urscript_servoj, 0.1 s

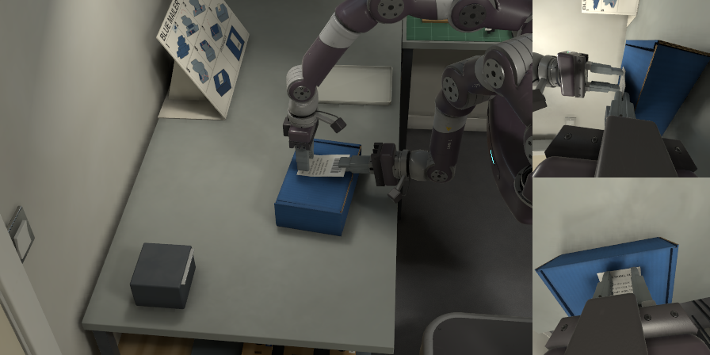R joints -8 69 -1 78 0 34 15, 546 -121 91, -1 0 -100, -13 -99 0, 35. L joints -57 62 59 54 50 -77 -93, 452 -108 93, 98 -14 -17, -17 1 -99, 1. Torso joints 813. Base. Camera 366 1231 1321, 15 -71 -68, -99 -14 -7
servoj([-0.1406, 1.2099, -0.0238, 1.3566, 0.0007, 0.6021, 0.2694]) # right
rq_move(161) # right
servoj([-0.9949, 1.0814, 1.0352, 0.9368, 0.8679, -1.3455, -1.6269]) # left
rq_move(252) # left
set_torso([0.813])
set_base([0.000, 0.000, 0.0000])

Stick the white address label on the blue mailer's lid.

servoj([-0.1393, 1.2238, -0.0202, 1.3476, 0.0041, 0.5917, 0.2653]) # right
servoj([-0.9959, 1.0678, 1.0402, 0.9470, 0.8688, -1.3455, -1.6254]) # left
rq_move(214) # left
set_base([0.000, 0.000, 0.0005])
